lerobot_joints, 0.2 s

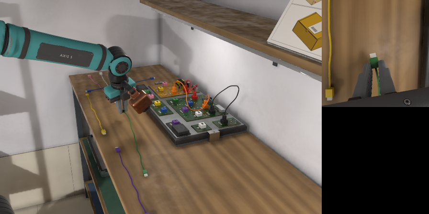R joints 9 -8 118 16 61 83, 595 -26 57, 21 21 -95, 97 -17 18, 13. Base. Camera -136 -1011 616, 63 66 -41, 72 -69 -1
{"j1.pos": 8.6, "j2.pos": -8.3, "j3.pos": 118.1, "j4.pos": 16.0, "j5.pos": 60.6, "j6.pos": 83.1, "grip.pos": 12, "forward.pos": 0.0, "left.pos": 0.0, "turn_left.pos": 0.0}

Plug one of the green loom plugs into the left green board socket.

{"j1.pos": 0.9, "j2.pos": -6.9, "j3.pos": 115.1, "j4.pos": 2.8, "j5.pos": 55.1, "j6.pos": 80.2, "grip.pos": 0, "forward.pos": 0.0, "left.pos": 0.0, "turn_left.pos": 0.0}
